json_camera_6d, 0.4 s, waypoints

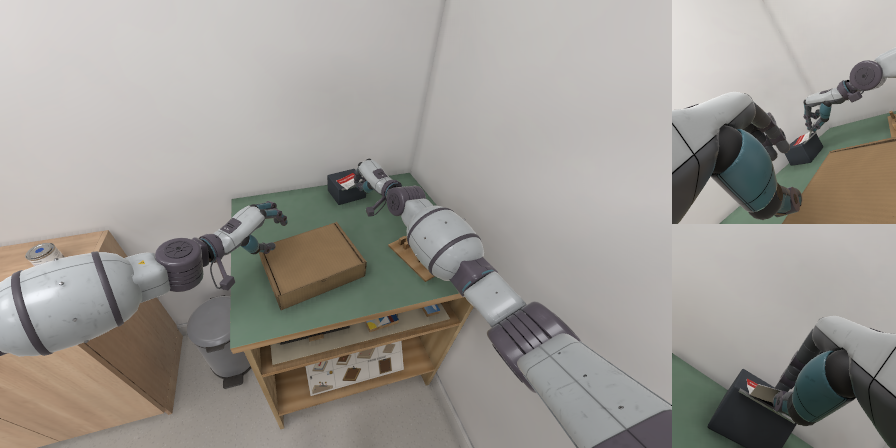R 80 -148 1022, -28 10 95, -30 -95 1, 0, tips 21 48 152, 25 63 154, 8 54 85. L -164 24 779, 41 20 89, -35 94 -5, 50, tips 21 -22 153, 30 -93 155, 6 -93 155. Base. Head -3 42. Camera 1547, 0 -74 -67
{"right": {"position": [0.080, -0.148, 1.022], "rotation": [-0.910, 0.289, -0.298, -0.305, -0.952, 0.006], "gripper": 0.000, "thumb": [0.021, 0.048, 0.152], "index": [0.025, 0.063, 0.154], "middle": [0.008, 0.054, 0.085]}, "left": {"position": [-0.164, 0.024, 0.779], "rotation": [0.843, 0.292, -0.452, -0.351, 0.935, -0.050], "gripper": 0.050, "thumb": [0.021, -0.022, 0.153], "index": [0.030, -0.093, 0.155], "middle": [0.006, -0.093, 0.155]}, "base": [0.000, 0.000, 0.000], "head": [-0.051, 0.732]}

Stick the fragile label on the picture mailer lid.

{"right": {"position": [0.080, -0.159, 0.959], "rotation": [-0.908, 0.292, -0.302, -0.309, -0.951, 0.010], "gripper": 0.000, "thumb": [0.022, 0.056, 0.150], "index": [0.026, 0.055, 0.151], "middle": [0.008, 0.054, 0.081]}, "left": {"position": [-0.164, 0.024, 0.780], "rotation": [0.844, 0.289, -0.452, -0.348, 0.936, -0.050], "gripper": 0.050, "thumb": [0.021, -0.023, 0.153], "index": [0.030, -0.093, 0.155], "middle": [0.006, -0.093, 0.154]}, "base": [0.001, 0.000, 0.000], "head": [-0.035, 0.721]}
